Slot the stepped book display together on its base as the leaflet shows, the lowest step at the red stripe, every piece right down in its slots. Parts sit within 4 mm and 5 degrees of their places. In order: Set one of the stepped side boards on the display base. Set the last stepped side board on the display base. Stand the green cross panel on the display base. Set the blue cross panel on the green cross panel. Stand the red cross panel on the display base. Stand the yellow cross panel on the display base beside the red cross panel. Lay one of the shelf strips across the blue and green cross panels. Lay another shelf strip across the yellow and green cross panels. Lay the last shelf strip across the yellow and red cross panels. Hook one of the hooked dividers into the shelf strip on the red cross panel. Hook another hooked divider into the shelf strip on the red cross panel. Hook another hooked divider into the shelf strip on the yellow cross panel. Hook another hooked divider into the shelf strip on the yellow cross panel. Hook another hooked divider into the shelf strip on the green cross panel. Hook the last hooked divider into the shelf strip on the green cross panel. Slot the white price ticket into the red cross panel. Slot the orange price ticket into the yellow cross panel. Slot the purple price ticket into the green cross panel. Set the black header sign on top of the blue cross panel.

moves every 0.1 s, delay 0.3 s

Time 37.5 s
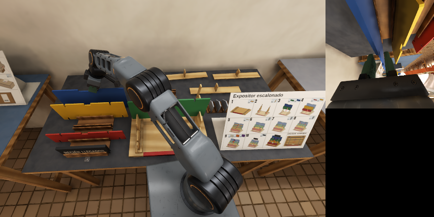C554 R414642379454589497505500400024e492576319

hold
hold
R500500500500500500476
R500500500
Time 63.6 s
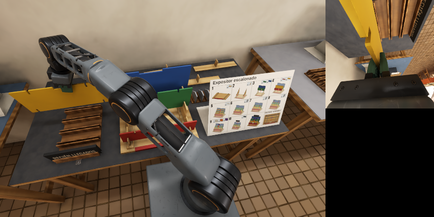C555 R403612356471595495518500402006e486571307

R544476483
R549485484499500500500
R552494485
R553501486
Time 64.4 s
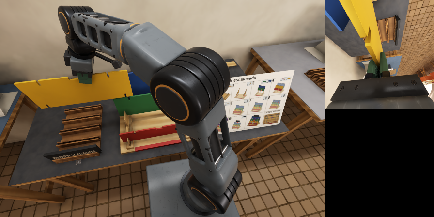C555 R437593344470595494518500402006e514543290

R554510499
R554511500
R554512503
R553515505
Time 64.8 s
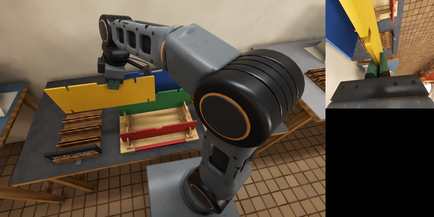C554 R464598341470595494518499402006e532537276

R551519507
R549522508
R540527508
R528532507
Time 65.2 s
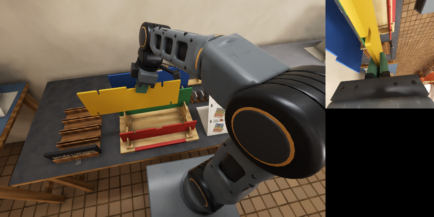C555 R487603342470595494518499402006e537536270

R514539504
R505543502
R501536501
R501526500
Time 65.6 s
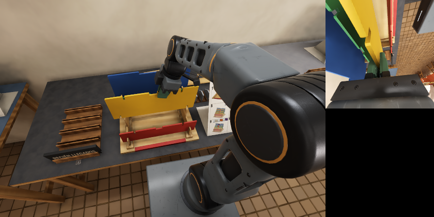C555 R503616345470595493518499402006e536536273

R500514500
R500505500
hold
hold
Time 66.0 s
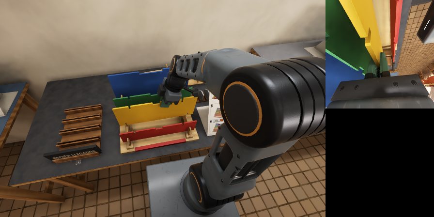C555 R503631345471595493519499402006e535537279

hold
R500502501500500501500
R499504502
R499505502
R499507501
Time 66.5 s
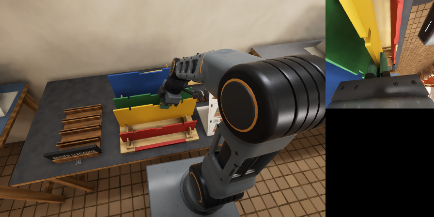C554 R503631345470595493519499402006e535537279

R500510500
R500512500
R500511500
R500511500
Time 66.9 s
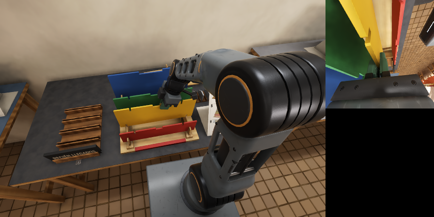C554 R503634346470595493519499402006e534537281

R500512500
R500514500
R500512500
R500507500
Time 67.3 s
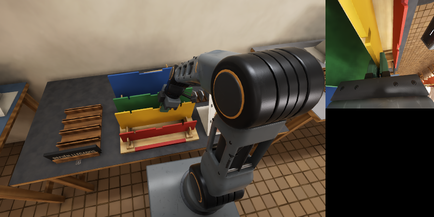C555 R503639345470595493519499402006e534538285

R500503500
hold
R500502500500500501500
hold
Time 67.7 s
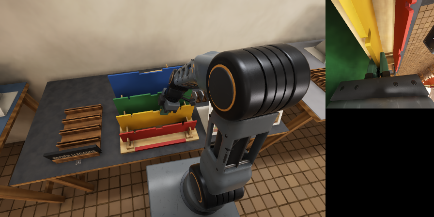C554 R503644346470595493519499402006e533539288

hold
R500502500500500501518
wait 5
R500500500500500500500
R500500500
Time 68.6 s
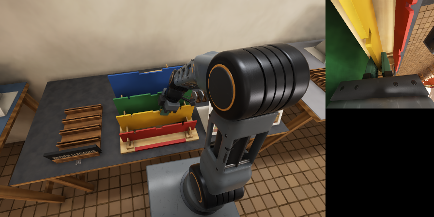C555 R503644345470595493519499402021e533539288

R500496500
R500488500
R500480500500500500503
R500473499
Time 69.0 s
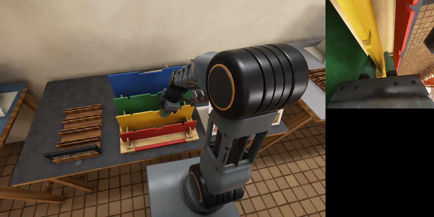C555 R503644345470595493519499402024e533539288

R500472500
R501477500
R500485500
R500492500
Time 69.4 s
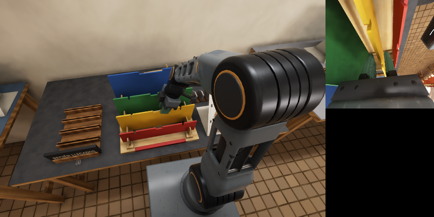C554 R503635345470595494519500402027e535537281

hold
hold
hold
R500498500
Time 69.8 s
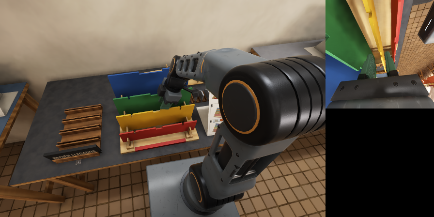C554 R503629345470595494519499402027e535537278

R500493500e500493500
R500487500e500485500
R500481500e500481500
R500476500e501480498
R500475500e501480498
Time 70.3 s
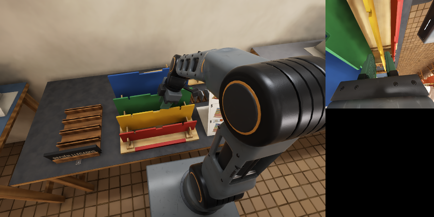C555 R503628345470595493519499402027e535537278

R500479500e500480499
R500481500e500480500
R500481500e500480500
R500481500e500480500
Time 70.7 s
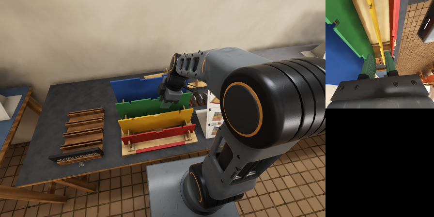C554 R503627345470595494519499402027e535535277

R500480500e500480500
R500480500e500480500
R500480500e500480500
R500481500e500480500
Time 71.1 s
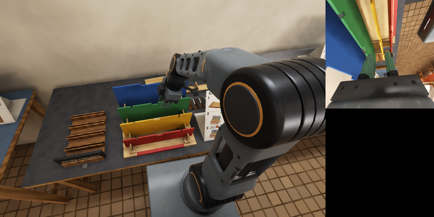C554 R503627345470595494519499402027e535535277

R500483500e500480502
R500488500e499482504
hold
hold
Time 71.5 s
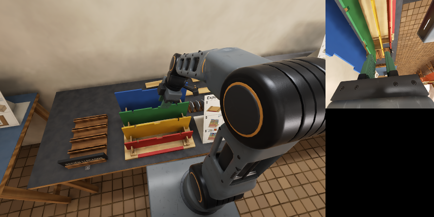C554 R503627345470595494519499402027e535535278

hold
hold
hold
hold
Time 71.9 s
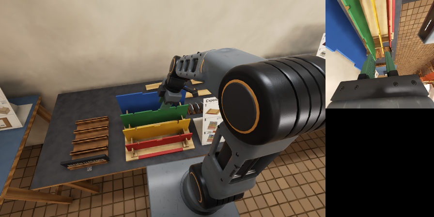C555 R503629345470595493519499402027e535537278

B500500496
B500500490
B500500481
B500500473
R501500501 B500500465
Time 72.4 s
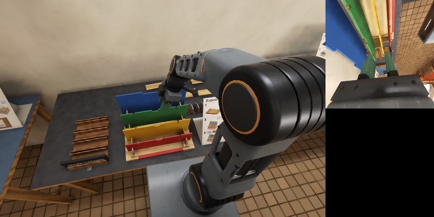C554 R503629345470595493519499402027e535537278

B500500459
B500500453
B500500447
B501500441
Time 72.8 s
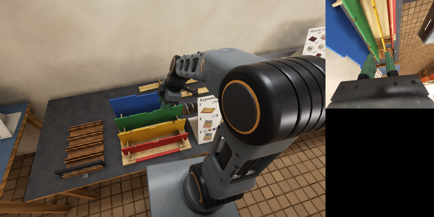C554 R503629346470595494519499402027e535537279

B501500436
B500500431
R501499500 B500500427
B501500425
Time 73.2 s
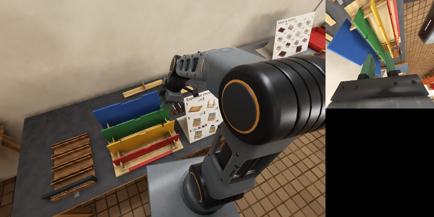C554 R503629346470595493519499402027e535537279

B501500422
B501500419
B501500418
B501500417
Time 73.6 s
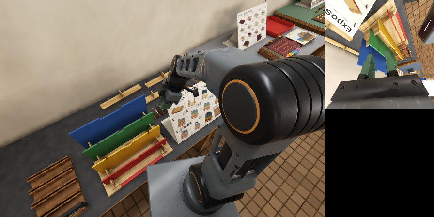C555 R503629346470595493519499402027e536537279

B501500417
B501500419
B501500421
B500501422
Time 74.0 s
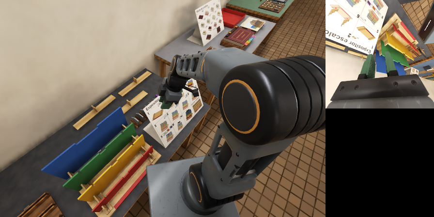C555 R503629346470595493519499402027e536537279

B500501425
B501501430
B501501435
B501501439
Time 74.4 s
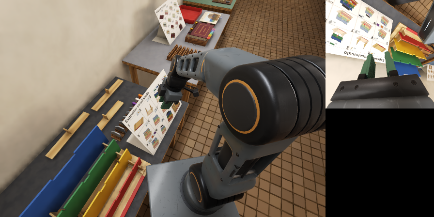C555 R503629346470595493519499402027e535537278

R500500499 B501501445
B501501451
B500501457
B500501464
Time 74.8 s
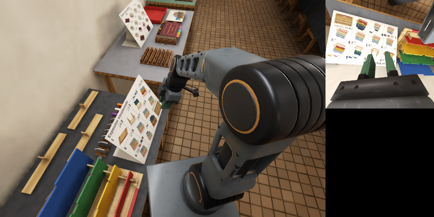C554 R503629346470595493519499402027e536537279

B501501472
R499500500 B501501479
B501501486
B501501494
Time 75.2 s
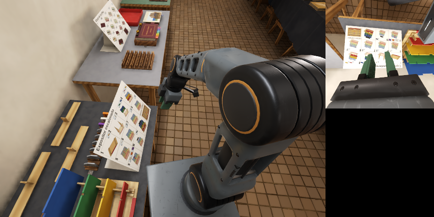C554 R503629346470595493519499402027e535537278

B501501502
B502501509
B505501518
B507501525
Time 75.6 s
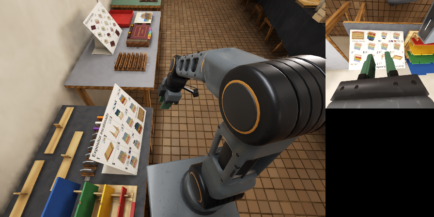C554 R503629345470595493519499402027e535537278

R499500500 B509501529
B511501535
B513501542
B514501548
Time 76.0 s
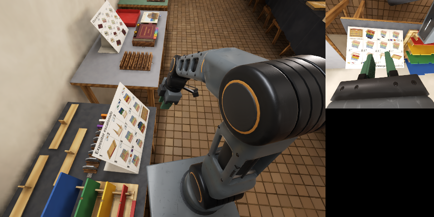C555 R503629345470595493519499402027e535537278

B515502553
B517502559
R499500500 B519502563
B520502566
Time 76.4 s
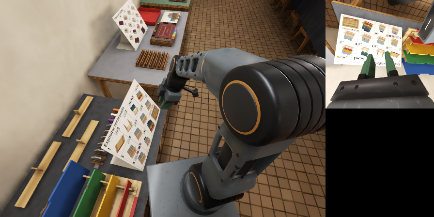C555 R503629345470595493519499402027e535537278

B520502569
B521502572
B521502574
B522502575
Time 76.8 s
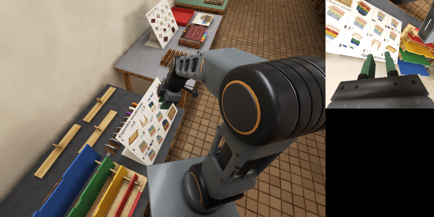C555 R503629345470595493519499402027e534537279

B522502576
B522502576
B522502575
B522502574
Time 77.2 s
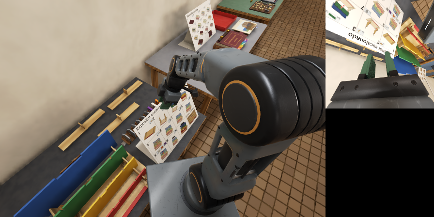C554 R503629345470595493519499402027e534537279

B521502572
B520502570
B519502566
B518502563
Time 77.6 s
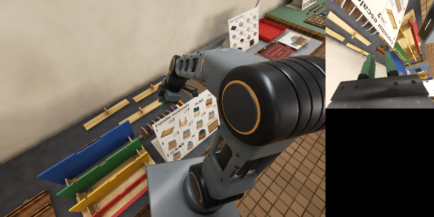C555 R503629345470595493519499402027e534537279

B517502559
B515502554
B514502548
R501500500 B512502543
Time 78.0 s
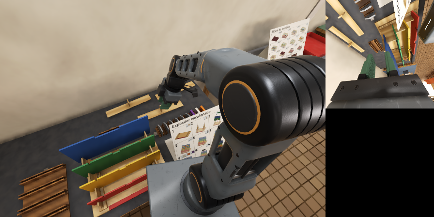C555 R503629345470595493519499402027e534537279

B511501537
B509501531
B507501526
B504501519
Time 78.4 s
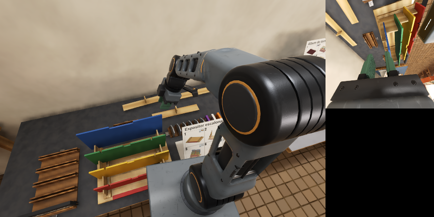C555 R503629345470595493519499402027e535537279

B502501513
R501500500
hold
hold
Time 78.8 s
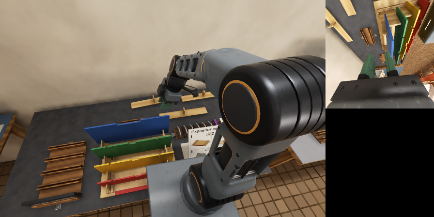C555 R503629345470595493519499402027e535537278

hold
R505504505500497499500 B500500500
R511508511501494497500
R518513519502490495500
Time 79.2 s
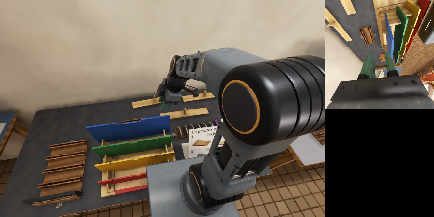C554 R503629345470595493519499402027e535537278

R524518524502487494500
R527521528502485493500
R528521530503484493500
R529521530504484493500
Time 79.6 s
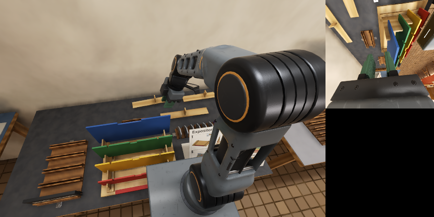C554 R509633351476597492530500405027e534539288

R529521530505484493500
R529521530506483493500
R529521530506483493500
R529521531506484493500
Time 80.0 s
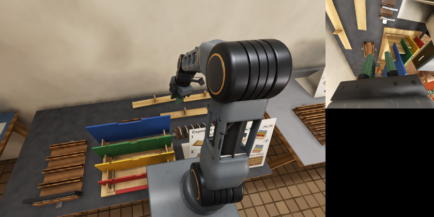C554 R522643364488599491552499415027e535544302

R528521531506484494500
R528521531506484495500
R528521531507484495500
R528521531508484495500
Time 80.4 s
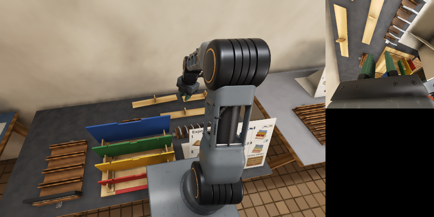C555 R534652378499600498572499431027e537550313

R528520532508483495500
R528520532508483496500
R527520532508484497500
R527520531508484497500
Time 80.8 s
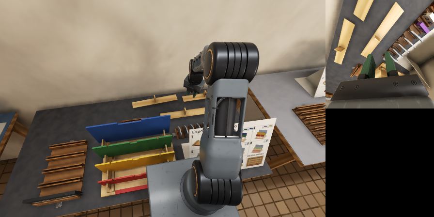C554 R547662391505600508587500451027e541559323

R527521531508484497500
R527521532509484498500
R527521532509483499500
R527522532509483499500
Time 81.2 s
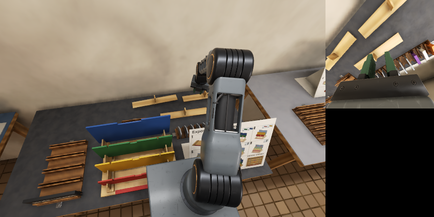C554 R559671405506598520597500474027e547569331

R526523532509484500500
R524524530508485500500
R522524527507486500500
R515521519506490501500
